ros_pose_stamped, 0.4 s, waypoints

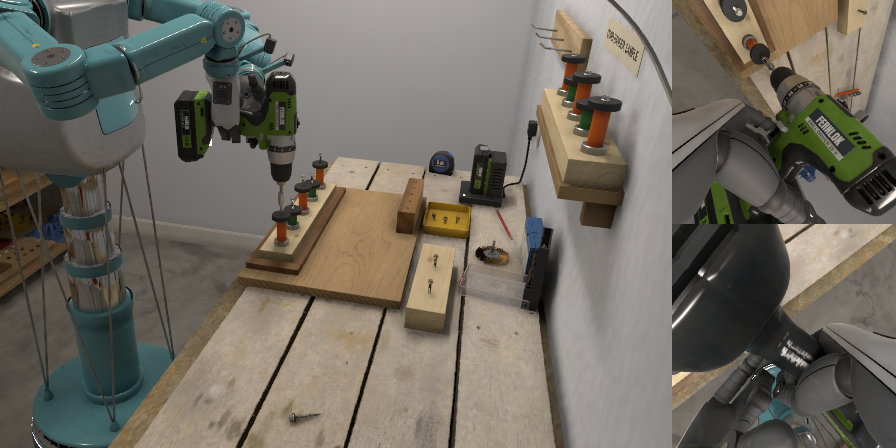R 454 -195 288, -6 73 -69, -1 -69 -73, 0, tips 20 57 110, 21 44 88, 5 37 79. L 492 -211 336, 14 -96 26, -4 25 97, 76, tips 15 13 123, 16 -114 120, 6 -43 74. Base. Camera 754 -1323 648, -7 90 -44, 99 10 3
right_pose: {position: {x: 0.4539, y: -0.1946, z: 0.2876}, orientation: {x: -0.918, y: -0.010, z: 0.030, w: 0.396}}
right_gripper: {position: 0.0000}
right_thumb: {thumb_x: 0.0202, thumb_y: 0.0573, thumb_z: 0.1101}
right_index: {index_x: 0.0210, index_y: 0.0445, index_z: 0.0880}
right_middle: {middle_x: 0.0051, middle_y: 0.0371, middle_z: 0.0790}
left_pose: {position: {x: 0.4922, y: -0.2111, z: 0.3357}, orientation: {x: 0.608, y: 0.045, z: 0.060, w: 0.790}}
left_gripper: {position: 0.0765}
left_thumb: {thumb_x: 0.0154, thumb_y: 0.0125, thumb_z: 0.1229}
left_index: {index_x: 0.0163, index_y: -0.1145, index_z: 0.1198}
left_middle: {middle_x: 0.0059, middle_y: -0.0434, middle_z: 0.0741}
base: {forward: 0.0000, left: 0.0000, turn_left: 0.000}

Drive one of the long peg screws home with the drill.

right_pose: {position: {x: 0.4527, y: -0.1960, z: 0.2787}, orientation: {x: -0.920, y: -0.005, z: 0.038, w: 0.389}}
right_thumb: {thumb_x: 0.0295, thumb_y: 0.0859, thumb_z: 0.0846}
right_index: {index_x: 0.0199, index_y: 0.0353, index_z: 0.0780}
right_middle: {middle_x: 0.0057, middle_y: 0.0349, middle_z: 0.0687}
left_pose: {position: {x: 0.4919, y: -0.2106, z: 0.3353}, orientation: {x: 0.607, y: 0.045, z: 0.060, w: 0.791}}
left_gripper: {position: 0.0604}
left_thumb: {thumb_x: 0.0156, thumb_y: 0.0121, thumb_z: 0.1227}
left_index: {index_x: 0.0148, index_y: -0.0965, index_z: 0.1258}
left_middle: {middle_x: 0.0066, middle_y: -0.0430, middle_z: 0.0743}
base: {forward: 0.0002, left: -0.0002, turn_left: 0.000}
